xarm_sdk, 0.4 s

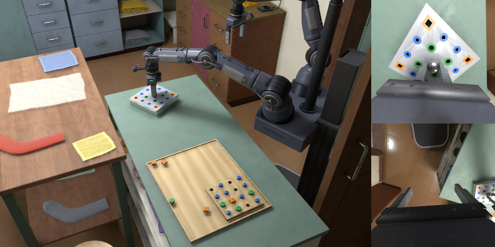R 446 -1 309, 0 0 -100, 0 100 0, 110. L 663 399 71, 0 0 -100, 64 -77 0, 29. Base. Camera -536 1451 1157, 52 -57 -64, -74 -67 -1
right.set_servo_cartesian([445.6, -1.0, 308.9, -179.9, -0.1, -180.0])
right.set_gripper_position(850)
left.set_servo_cartesian([662.9, 398.5, 71.4, 179.9, 0.3, 39.9])
left.set_gripper_position(225)
base.move(0.0, 0.0, 0.0)

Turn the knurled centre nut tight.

right.set_servo_cartesian([445.8, -1.1, 308.8, -180.0, -0.1, -180.0])
left.set_servo_cartesian([663.4, 397.8, 71.2, 179.9, 0.4, 39.4])
left.set_gripper_position(309)
